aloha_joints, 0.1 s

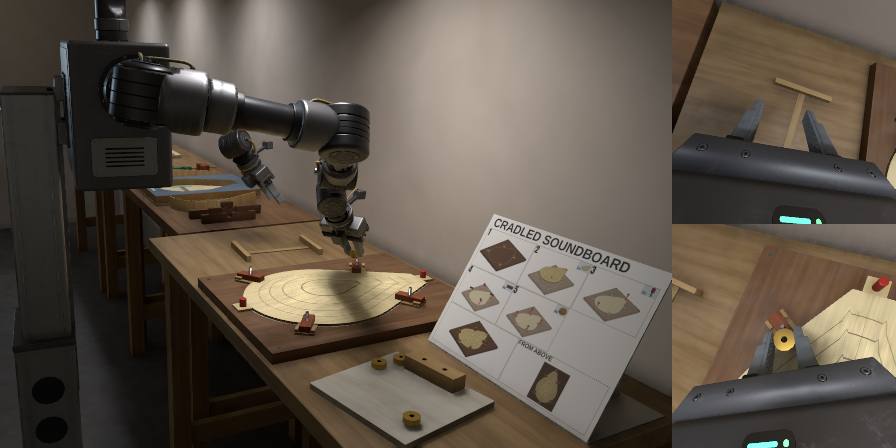R joints 81 7 -117 82 -28 -26 -62, 624 30 90, 49 37 -79, 61 -79 1, 27. L joints 82 64 -106 119 -46 -45 -42, 532 401 154, 60 8 -80, 13 -99 0, 56. Torso joints 919. Base. Camera -91 -1453 593, 39 88 -26, 92 -40 4
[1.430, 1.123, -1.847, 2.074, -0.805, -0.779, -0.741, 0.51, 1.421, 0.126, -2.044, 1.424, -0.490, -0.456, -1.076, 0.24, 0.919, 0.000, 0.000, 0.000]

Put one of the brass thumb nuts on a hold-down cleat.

[1.430, 1.123, -1.847, 2.074, -0.804, -0.779, -0.742, 0.51, 1.421, 0.120, -2.042, 1.411, -0.492, -0.449, -1.077, 0.00, 0.919, 0.000, 0.000, 0.000]
